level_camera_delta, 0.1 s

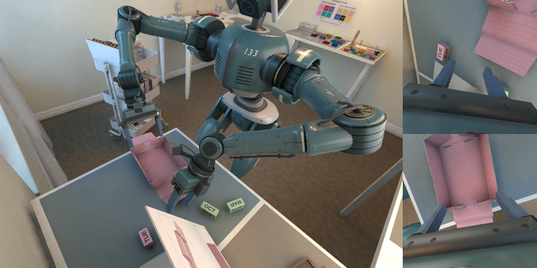R -153 520 534, 24 91 -33, -82 1 -58, 102. L -16 541 293, -38 87 -31, 67 49 55, 58. Base. Camera 1375, 6 67 74, 100 -9 0

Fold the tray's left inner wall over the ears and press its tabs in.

R494516507502500501485 L498519501500500500500 B500500500
